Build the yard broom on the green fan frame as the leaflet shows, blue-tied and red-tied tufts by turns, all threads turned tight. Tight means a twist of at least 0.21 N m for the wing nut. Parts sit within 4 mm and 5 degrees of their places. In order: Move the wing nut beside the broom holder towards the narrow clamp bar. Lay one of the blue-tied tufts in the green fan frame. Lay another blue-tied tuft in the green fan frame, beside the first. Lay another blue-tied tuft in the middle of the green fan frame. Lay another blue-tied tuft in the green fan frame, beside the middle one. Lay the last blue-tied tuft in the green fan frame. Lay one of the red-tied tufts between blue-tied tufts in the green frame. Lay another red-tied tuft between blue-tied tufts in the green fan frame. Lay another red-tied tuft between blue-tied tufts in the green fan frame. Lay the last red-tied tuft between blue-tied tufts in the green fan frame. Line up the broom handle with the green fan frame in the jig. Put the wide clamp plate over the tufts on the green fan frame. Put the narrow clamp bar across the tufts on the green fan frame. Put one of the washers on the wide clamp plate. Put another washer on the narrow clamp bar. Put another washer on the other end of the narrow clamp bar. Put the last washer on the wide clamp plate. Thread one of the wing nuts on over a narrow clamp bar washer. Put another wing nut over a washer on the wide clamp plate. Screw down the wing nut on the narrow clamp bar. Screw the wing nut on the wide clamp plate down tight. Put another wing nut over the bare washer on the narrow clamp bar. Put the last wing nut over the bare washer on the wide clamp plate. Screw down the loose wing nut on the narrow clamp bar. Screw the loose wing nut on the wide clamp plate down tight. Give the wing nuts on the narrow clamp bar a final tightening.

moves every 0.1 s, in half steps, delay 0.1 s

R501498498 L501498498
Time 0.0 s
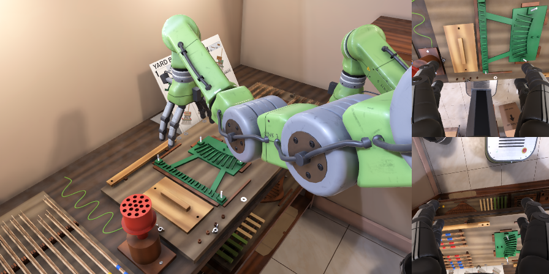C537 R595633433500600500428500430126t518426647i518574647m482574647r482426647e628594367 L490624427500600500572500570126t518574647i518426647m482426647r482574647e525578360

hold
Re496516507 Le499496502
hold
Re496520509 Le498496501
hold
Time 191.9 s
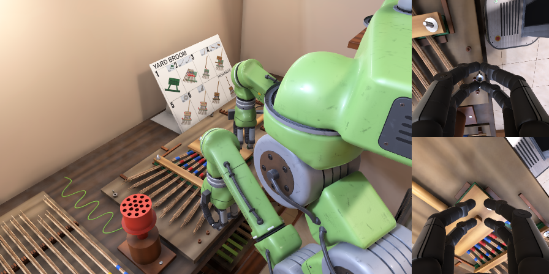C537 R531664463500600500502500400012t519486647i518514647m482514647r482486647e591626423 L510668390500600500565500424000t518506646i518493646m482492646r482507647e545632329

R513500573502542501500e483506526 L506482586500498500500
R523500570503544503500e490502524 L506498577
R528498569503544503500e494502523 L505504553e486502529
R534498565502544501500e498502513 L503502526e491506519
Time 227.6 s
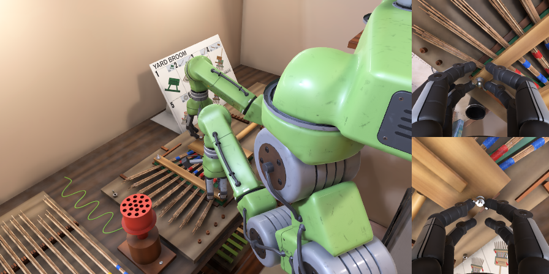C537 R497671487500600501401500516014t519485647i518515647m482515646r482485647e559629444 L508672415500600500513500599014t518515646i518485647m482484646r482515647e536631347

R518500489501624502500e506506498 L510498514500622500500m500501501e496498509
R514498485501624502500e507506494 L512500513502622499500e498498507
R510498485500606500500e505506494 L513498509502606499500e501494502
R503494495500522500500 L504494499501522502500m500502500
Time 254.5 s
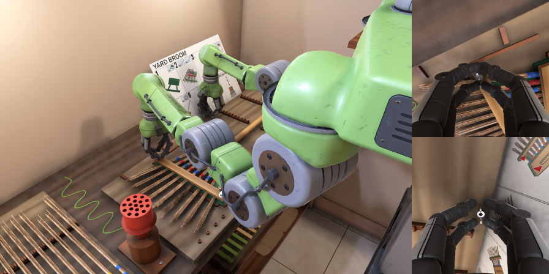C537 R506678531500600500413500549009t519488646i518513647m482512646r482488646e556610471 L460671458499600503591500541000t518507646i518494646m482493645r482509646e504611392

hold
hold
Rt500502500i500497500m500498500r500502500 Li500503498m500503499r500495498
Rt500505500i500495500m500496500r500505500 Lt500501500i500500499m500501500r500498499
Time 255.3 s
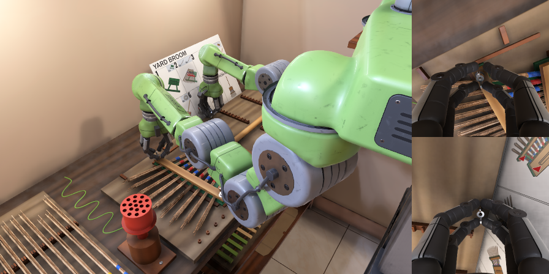C537 R506679531500600500413500549000t519493647i518507647m482509647r482492647e556610471 L460671458499600503591500541011t518514647i518487646m482487646r482513646e504611392

R503494495t500503498i500494497m500495497r500506497
R503478495t500502498i500495497m500495498r500505497
R503454495 L501496498
R506432484500494500500 L501490498
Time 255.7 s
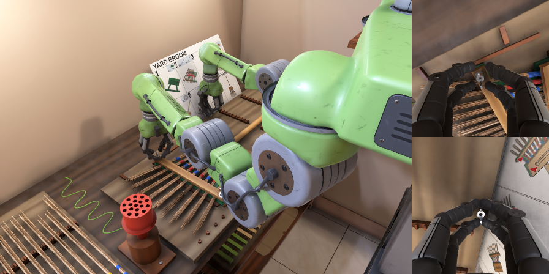C537 R506676531500600500413500549000t519493646i518506646m482509646r482493646e556610471 L460671458499600503591500541014t518515647i518485647m482485647r482516646e504611392

R512426469500484500500 L501484496500492500500r500499500
R516446449500456500500m500496498 L500476494498456499500
R523476435499430498500 L496470495497418497500
R525496430499418496500 L494478495497398497500
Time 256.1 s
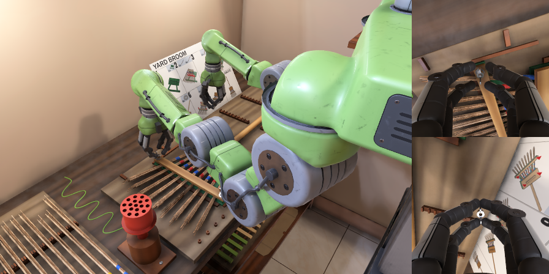C537 R509663522499600501402499521000t519493646i518506646m482508646r482493646e561610463 L459667458500600501574500567014t518515647i518485647m482485647r482515646e503609393

R522498431499414498500 L494492493499394498500
R521500436498414499500 L495500491500394500500
R521500438498414499500 L495498489500394500500
R522498439499414496500 L497498488500394500500
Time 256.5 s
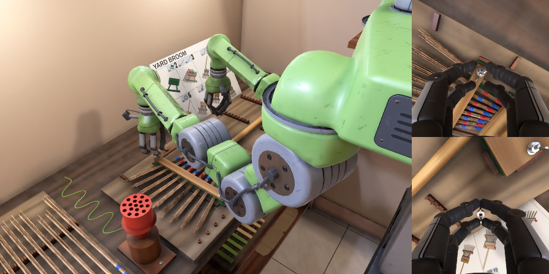C537 R514663508499600501408499460000t519493646i518506646m482508646r482493646e566618453 L458666457500600500505500600014t518515647i518485647m482485647r482515646e502612393

R520498440499414498500 L499498488500394500500
R519500442498412499500 L502500487500394500500
R519500442499414498500e522506467 L504498486500394500500
R519498444499414498500e525498464 L508500485500394500500
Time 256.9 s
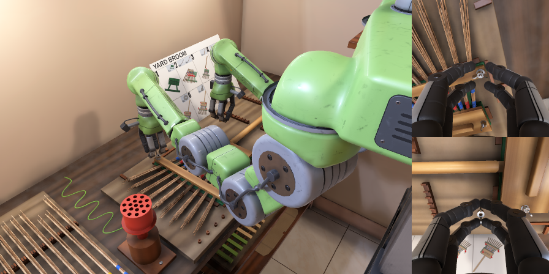C537 R517663496499600501450500414000t519493646i518506646m482508646r482493646e572622444 L458666455500600500433500574014t518515647i518485647m482485647r482515646e502617392

R519498444499414498500e525496466 L511498486500394500500
R521500444499414498500 L513506488499394498500
R519498444499416498500 L514506492500402500500
R519500444499416498500 L508506493500436500500
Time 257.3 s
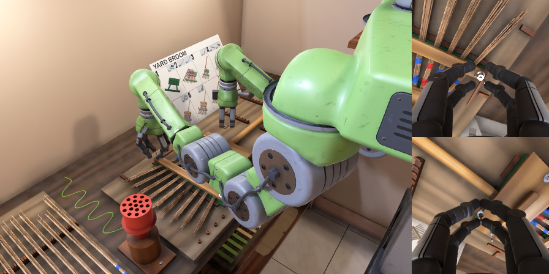C537 R521662486499600501503501400000t519493646i518506646m482508646r482493646e576622438 L460666453500600500401500516014t518515647i518485647m482485647r482515646e503620391

R519500444499416498500
R519498444499414498500 L501500498
R521498442498414499500
R521498442498416499500
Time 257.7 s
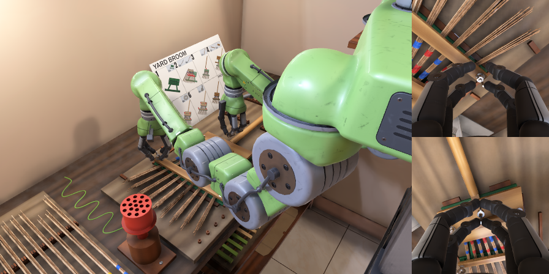C537 R525662473499600501567501426000t519493646i518506646m482508646r482493646e583626429 L460667452500600500400500497014t518515647i518485647m482485647r482515646e504622390

R522498439499416498500
R521500438499414498500t500502499
R521500438499416498500
R522498439499424498500
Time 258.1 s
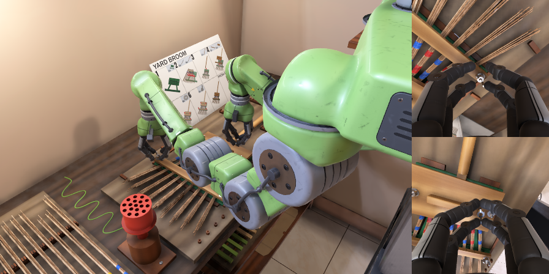C537 R529662460500600501598501479000t519493646i518506646m482508646r482493646e590628423 L460667452500600500400500497014t518515647i518485647m482485647r482515646e504622390

R521498444499434498500
R516500456498450499500
R512500469498466499500
R506500484500482500500
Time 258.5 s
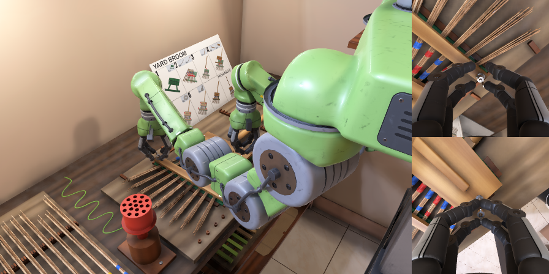C537 R532662451500600501599500515000t519493646i518506646m482508646r482493646e595627419 L461667452500600500400500497014t518515647i518485647m482485647r482515646e503622390

R502500493500494500500
hold
hold
hold
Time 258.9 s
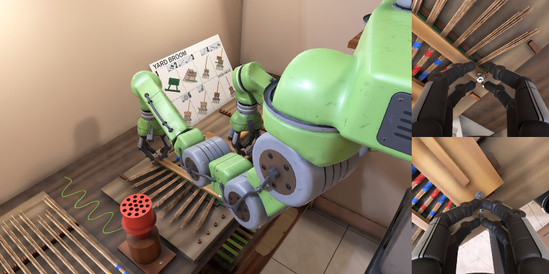C537 R532662450500600500598500521000t519493646i518506646m482508646r482493646e597627418 L460667452500600500400500497014t518515647i518485647m482485647r482515646e503622390

Ri500497498
L502498499
R502500499
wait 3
R498500507 L494512500500550500500
R494504514502500501500 L486524502500598500500
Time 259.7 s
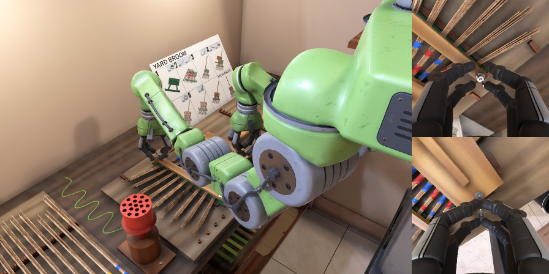C537 R532662451500600500598500521000t519493646i518507646m482508646r482493646e596628418 L460668452500600500401500511014t518515647i518485647m482485647r482515646e503622391

R493518519504500501500 L483520505500616500500
R493528519504500501500 L485508506500614500500
R495524512 L490502509501612502500
R499512504502500501500i500496498 L493500512502610501500m500501500
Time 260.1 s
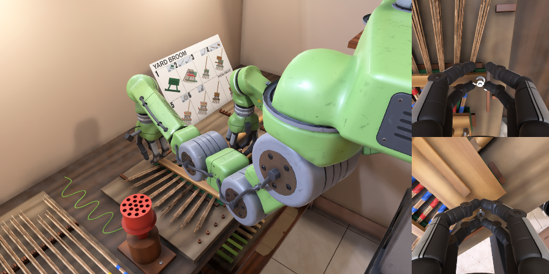C537 R530667455500600502598500520000t519493646i518507646m482508646r482493646e594633420 L456671454500600500442500581014t518515647i518485647m482484647r482515646e501618392

R502504499 L498498513500612500500
R501504498 L500498513500612500500
R501506498i500496499 L502500514501612502500
R502508499 L506500515502612501500r500499500
